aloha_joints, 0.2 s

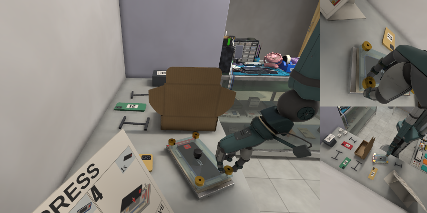R joints -34 33 141 -30 0, 387 241 54, 0 0 -100, 83 56 0, 9, tips 10 30 124, 20 63 126, 6 45 71. Torso joints 721. Base. Camera 291 636 452, 59 -64 -49, -73 -68 1
[-0.598, 0.572, 2.454, -0.529, 0.000, 0.10, 0.010, 0.030, 0.124, 0.020, 0.063, 0.126, 0.006, 0.045, 0.071, 0.721, 0.000, 0.000, 0.000]

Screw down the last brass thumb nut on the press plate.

[-0.596, 0.572, 2.455, -0.528, -0.001, 0.00, 0.019, 0.042, 0.121, 0.018, 0.051, 0.122, 0.006, 0.045, 0.071, 0.722, 0.000, 0.000, 0.000]
